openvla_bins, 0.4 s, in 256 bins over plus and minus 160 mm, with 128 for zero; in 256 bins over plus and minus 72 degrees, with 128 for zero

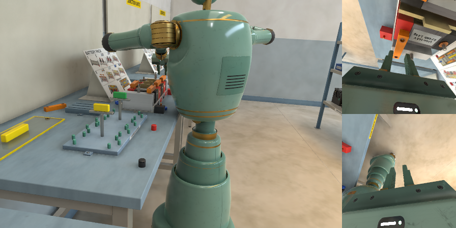R 299 -357 1725, -5 95 30, 81 -14 57, 20. L -52 -252 1620, 2 68 74, -99 -9 12, 31. Base. Camera 397, 5 -95 -30

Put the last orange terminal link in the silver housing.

128 128 128 128 128 128 47 79 133 82 123 95 117 72 128 128 128
